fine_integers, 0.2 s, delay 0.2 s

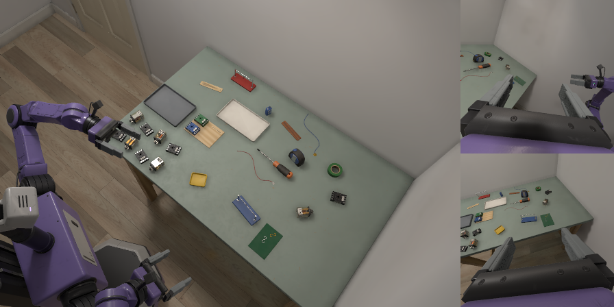R 375 -309 357, 82 11 -56, 17 -98 5, 94. L 428 115 398, 53 -84 -12, -77 -54 35, 94. Base. Camera 410 -542 1415, 25 39 -89, 85 -53 1
37497,-30941,35666,-27254,-2644,-14599,9400,42769,11476,39779,17806,-6042,12889,9400,0,0,0

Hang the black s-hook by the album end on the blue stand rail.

37576,-31062,35660,-27257,-2638,-14572,9400,42945,11409,39734,17811,-6042,12865,9400,9578,-400,-873
